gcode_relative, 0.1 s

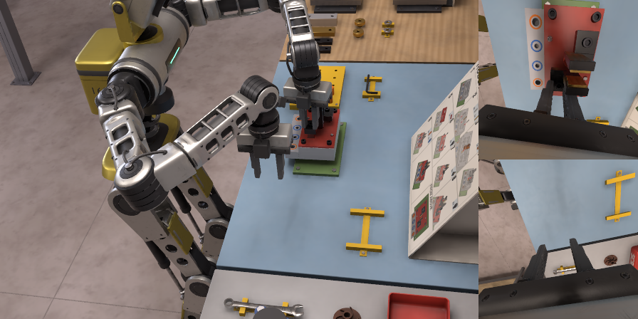R 395 -280 1079, 0 0 -100, 100 1 0, 40. L 442 -2 999, 1 1 -100, 99 -16 0, 18. Base. Camera 670 -1291 2017, -24 72 -65, 97 22 -12

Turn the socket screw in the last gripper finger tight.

T2 G91 G1 X0.9 Y0.3 Z0.1 A0.0 B0.0 C9.6 S17.8
